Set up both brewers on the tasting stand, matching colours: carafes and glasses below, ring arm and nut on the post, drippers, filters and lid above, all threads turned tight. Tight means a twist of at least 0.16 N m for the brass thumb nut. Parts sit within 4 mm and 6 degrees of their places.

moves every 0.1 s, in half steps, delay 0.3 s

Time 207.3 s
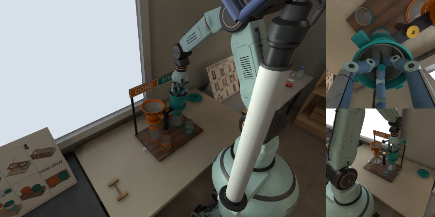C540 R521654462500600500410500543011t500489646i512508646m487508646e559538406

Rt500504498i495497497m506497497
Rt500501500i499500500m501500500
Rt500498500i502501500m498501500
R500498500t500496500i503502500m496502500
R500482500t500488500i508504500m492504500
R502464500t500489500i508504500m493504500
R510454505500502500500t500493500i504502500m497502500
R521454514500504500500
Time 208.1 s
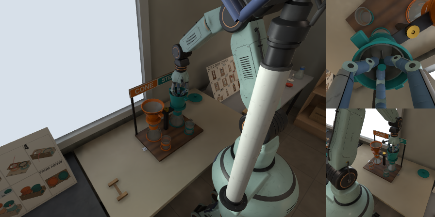C540 R521654462500600500410500543015t500487647i514509646m485509646e559538406

R542462537500508500500
R564472559500512500500
R572498578
R566522592
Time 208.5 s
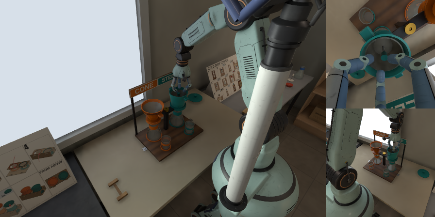C540 R524645464500600500410500544031t500477647i520512646m479512646e562535403

R558548597
R552568598500498498500
R546580596502496498500
R542586593502496500500
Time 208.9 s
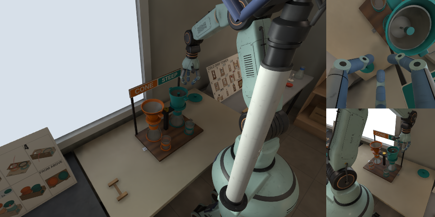C540 R537644480499600500413500549030t500477647i520512646m480512646e566538411

R538588593502496500500
R536588592
R534590590
R535592588
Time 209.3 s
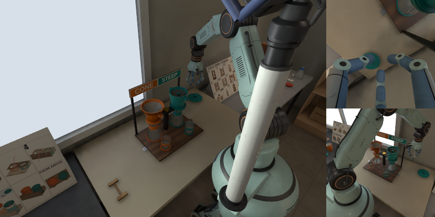C540 R548660501500600499412500547030t500477647i520512646m480512646e567552430

R532596580
R527594567502502500500
R515574544
R507554525
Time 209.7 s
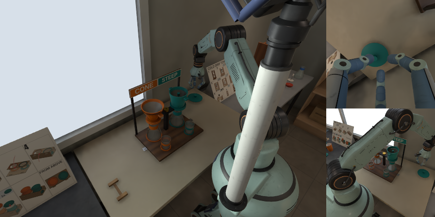C540 R555679521500600499411500546030t500477647i520512646m480512646e569574447

R501528510
hold
hold
hold
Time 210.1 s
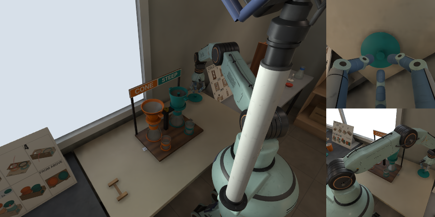C540 R560695531500600499412500547030t500477647i520512646m480512646e571593455

hold
hold
R498524502t500495500i504502500m496502500
R498544504
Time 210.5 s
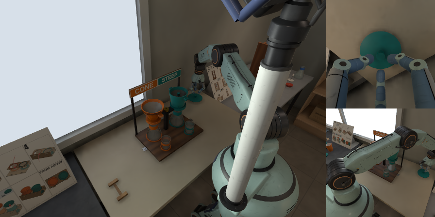C540 R560696531500600500412500547030t500477647i520512646m480512646e571594455

R500546502
R500534502502500498500
R500524500
R500514500
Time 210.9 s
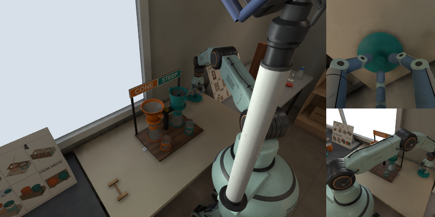C540 R559702532500600499412500547037t500473647i523513646m477513646e571598456

hold
hold
hold
Rt500512500i490494500m510494500
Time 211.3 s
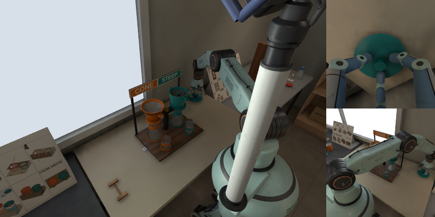C540 R559707532500600500412500547039t500472647i524514646m476514646e571601457

hold
Rt500513500i490494500m510494500
Rt500502499i498499499m502499499
Rt500505498i495497497m506497497
Rt500507496i491495495m510494495
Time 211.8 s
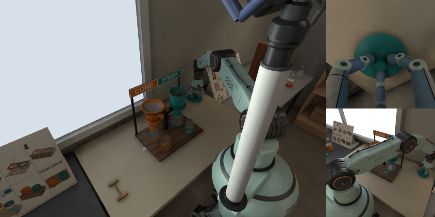C540 R559707532500600500412500547025t500480647i518510647m482510647e571601457

R500490498t500509496i490494495m511494495
R498470496
R494444483500502500500
R486416464
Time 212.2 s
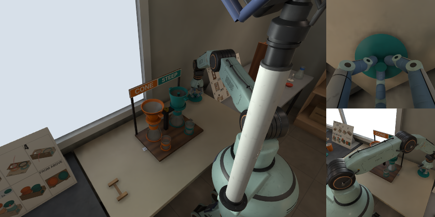C540 R559707532500600500412500547016t500485646i514508646m486508646e571601457

R482402446500502500500
R477398431
R476398423498504500500
R476400421
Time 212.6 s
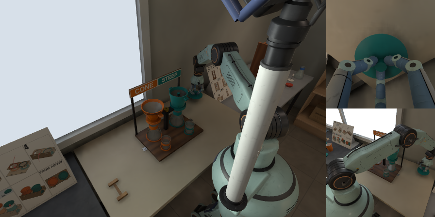C540 R558696528500600501412500548015t500485646i514508646m486508646e570589454

R477400419
R477400419498502500500
R477400419
R475402417
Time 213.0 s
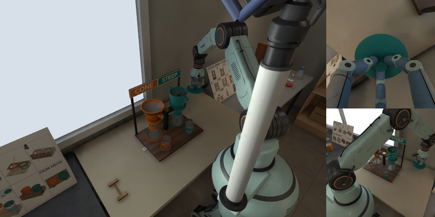C540 R553671510500600501413500550015t500485646i514508646m486508646e568558436

R471406416
R463412413
R447428410496498502500
R429446410498496502500
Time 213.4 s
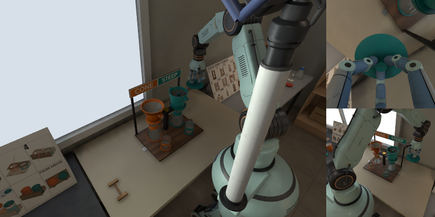C540 R548650492500600501414500550015t500485646i514508646m486508646e568542417

R417470416498496500500
R411492428498496500500
R421510447
R445522470
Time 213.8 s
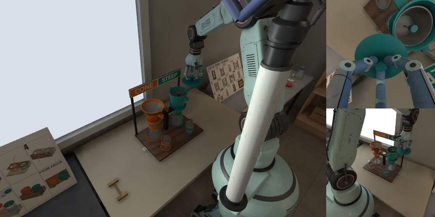C540 R538637475500600501413499549015t500485646i514508646m486508646e568534403

R469522487
R488510497
R496502500
hold
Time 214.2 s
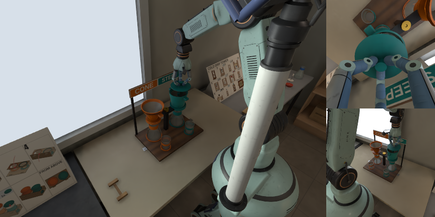C540 R522638463501600501412500547015t500485646i514508646m486508646e564534399

hold
R500516502
R502532502
R502530502
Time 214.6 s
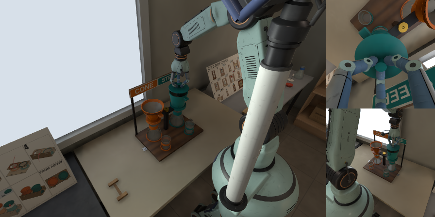C540 R520639462500600500412500547015t500485646i514508646m486508646e563534400

R500520500
R500514498
R500508500
hold
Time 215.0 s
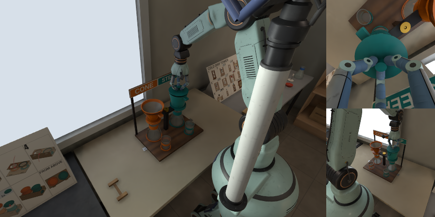C540 R521644463500600500412500548015t500485646i514508646m486508646e562535402

hold
R500500500
hold
Rt500505498i493496497m507495497
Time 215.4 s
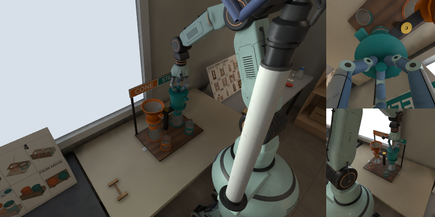C540 R521646463500600500412500547015t500485646i514508646m486508646e561536403

Rt500502499i498499499m502498499
Rt500499500i501501500m499501500
Rt500497500i503502500m497502500
R500498500t500495500i504502500m496503500
R502480498t500483500i514508500m486508500
R505458490t500485500i512507500m488507500
R515438469
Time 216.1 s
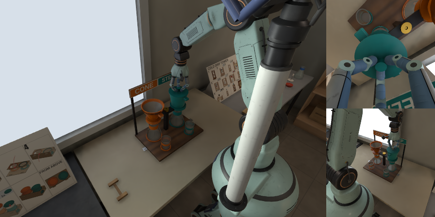C540 R521646463500600500412500547019t500483646i516509646m485509646e561536403

R528430445t500497500i504502500
R541434416
R547444397i500500501
R548464393
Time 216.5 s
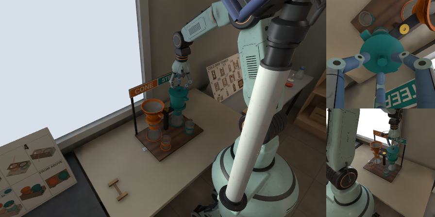C540 R522638460500600500412500547047t500468646i527516646m473516646e565533397

R545482398
R535502423
R523516452
R510516479
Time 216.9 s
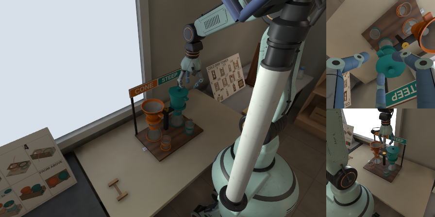C540 R532626440500600501412499547050t500467646i529516647m472517646e578526376

hold
hold
hold
hold
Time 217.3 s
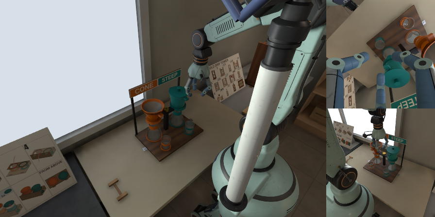C540 R537628428500600501412499548050t500467646i528516647m472517646e585525367

hold
hold
hold
hold
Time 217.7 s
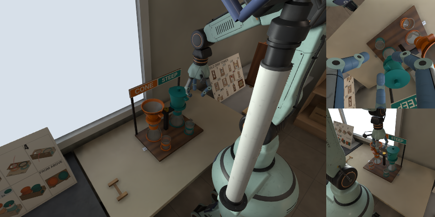C540 R537628428500600500412500547050t500467646i528516647m472517646e585525368

hold
hold
hold
hold
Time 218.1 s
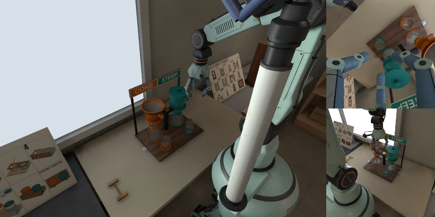C540 R537628428500600500412500547050t500467646i528516647m472517646e585525368

done
